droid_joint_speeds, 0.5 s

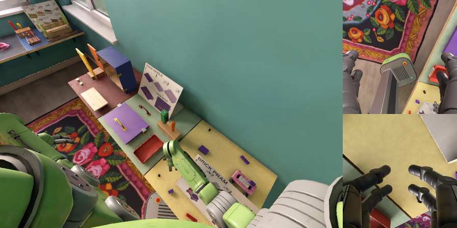R joints -41 -14 26 73 148 102 -3, 334 17 70, 1 -1 -100, -98 -21 0, 27, tips 19 -22 146, 18 22 146, -18 22 146, -18 -21 146. L joints 62 -23 86 47 56 -143 148, 269 551 327, 0 0 -100, 90 -44 0, 126, tips 18 74 147, 18 -74 147, -18 -74 147, -18 74 147. Torso joints 835. Base. Camera 103 8 955, 56 4 -82, 8 -100 0

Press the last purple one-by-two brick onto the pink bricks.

[-0.69, -0.39, 0.03, 0.37, 0.00, 0.01, 0.45, 0.79, 0.000, 0.000, 0.000, 0.000, 0.000, 0.000, 0.000, 0.000, 0.000, 0.000, 0.000, 0.000, 0.00, 0.00, 0.00, 0.00, 0.00, 0.00, 0.00, 0.00, 0.000, 0.000, 0.000, 0.000, 0.000, 0.000, 0.000, 0.000, 0.000, 0.000, 0.000, 0.000, 0.000, 0.000, 0.000, 0.000]
